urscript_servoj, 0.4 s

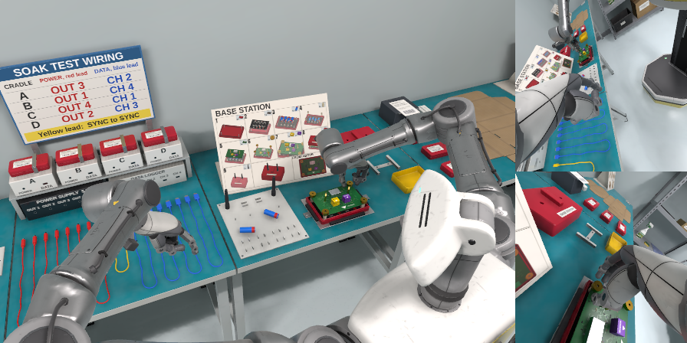R joints 87 63 -99 108 82 -100 164, 611 -374 54, 0 0 -100, -22 -98 0, 31, tips 15 27 134, 25 75 135, 7 74 135, -10 43 71. L joints 113 91 -101 118 134 -64 -49, 512 322 231, 0 14 -99, -6 99 14, 0, tips 27 -85 102, 31 -119 131, 6 -44 70, -11 -41 63. Torso joints 624. Base. Camera -113 455 998, 65 -40 -65, -54 -84 -1
servoj([1.5171, 1.1001, -1.7272, 1.8815, 1.4393, -1.7536, 2.8667]) # right
rq_move(178) # right
set_thumb([0.015, 0.027, 0.134]) # right
set_index([0.025, 0.075, 0.135]) # right
set_middle([0.007, 0.074, 0.135]) # right
set_ring([-0.010, 0.043, 0.071]) # right
servoj([1.9709, 1.5929, -1.7711, 2.0517, 2.3310, -1.1132, -0.8511]) # left
rq_move(255) # left
set_thumb([0.027, -0.085, 0.102]) # left
set_index([0.031, -0.119, 0.131]) # left
set_middle([0.006, -0.044, 0.070]) # left
set_ring([-0.011, -0.041, 0.063]) # left
set_torso([0.624])
set_base([0.000, 0.000, 0.0000])

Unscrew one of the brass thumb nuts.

servoj([1.5136, 1.0957, -1.7281, 1.8694, 1.4353, -1.7501, 2.8596]) # right
rq_move(202) # right
set_thumb([0.016, 0.031, 0.134]) # right
set_index([0.025, 0.068, 0.135]) # right
set_middle([0.007, 0.068, 0.135]) # right
set_ring([-0.011, 0.043, 0.071]) # right
set_thumb([0.027, -0.085, 0.103]) # left
set_middle([0.006, -0.043, 0.070]) # left
set_ring([-0.010, -0.040, 0.064]) # left
set_base([0.000, 0.000, -0.0001])
